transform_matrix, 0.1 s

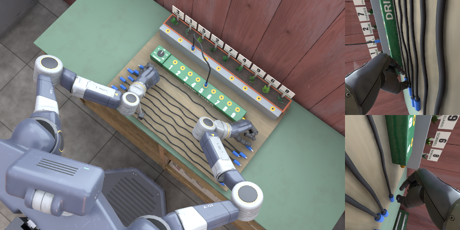R 580 -274 44, 1 -81 -59, 100 1 0, 5, tips 15 33 124, 16 61 125, 6 44 74, -9 40 66, -21 39 59. L 545 235 29, 39 71 -59, -87 49 0, 8, tips 15 -31 125, 15 -63 125, 6 -43 74, -10 -40 66, -21 -39 60. Base. Camera 170 -211 1363, 21 17 -96, 64 -77 1
right matrix: -0.009 1.000 0.006 0.580 0.586 0.010 -0.811 -0.274 -0.811 -0.004 -0.586 0.044; gripper: 0.005; thumb: 0.015 0.033 0.124; index: 0.016 0.061 0.125; middle: 0.006 0.044 0.074; ring: -0.009 0.040 0.066; little: -0.021 0.039 0.059
left matrix: -0.283 -0.874 0.394 0.545 -0.513 0.485 0.708 0.235 -0.810 -0.002 -0.586 0.029; gripper: 0.008; thumb: 0.015 -0.031 0.125; index: 0.015 -0.063 0.125; middle: 0.006 -0.043 0.074; ring: -0.010 -0.040 0.066; little: -0.021 -0.039 0.060
base: 0.000 0.000 0.000

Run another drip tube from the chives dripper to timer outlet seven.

right matrix: -0.009 1.000 0.006 0.580 0.585 0.010 -0.811 -0.274 -0.811 -0.004 -0.586 0.044; thumb: 0.014 0.032 0.124; index: 0.016 0.062 0.125; middle: 0.007 0.044 0.073; little: -0.021 0.038 0.059
left matrix: -0.233 -0.917 0.324 0.544 -0.538 0.399 0.742 0.238 -0.810 -0.001 -0.587 0.036; gripper: 0.000; thumb: 0.016 -0.040 0.123; index: 0.016 -0.053 0.123; middle: 0.006 -0.043 0.071; ring: -0.010 -0.040 0.063; little: -0.021 -0.039 0.057
